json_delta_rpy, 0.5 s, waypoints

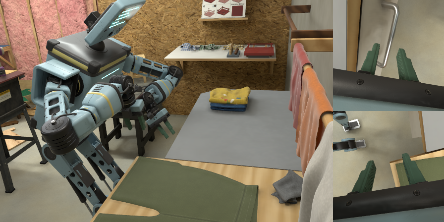R 357 -182 963, 8 26 -96, 100 1 9, 50. L 402 85 803, 59 -8 -80, -80 -3 -59, 33. Base. Camera 895 -1268 1512, -32 87 -38, 94 32 -7

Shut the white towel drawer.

{"right": {"position": {"x": 0.2, "y": 0.5, "z": -0.3}}, "left": {"position": {"x": -14.1, "y": 25.8, "z": 64.9}, "rotation": {"roll": -3.9, "pitch": 17.9, "yaw": -2.5}, "grip": 0.37}, "base": {"forward": 0.7, "left": -0.2, "turn_left": 0.0}}
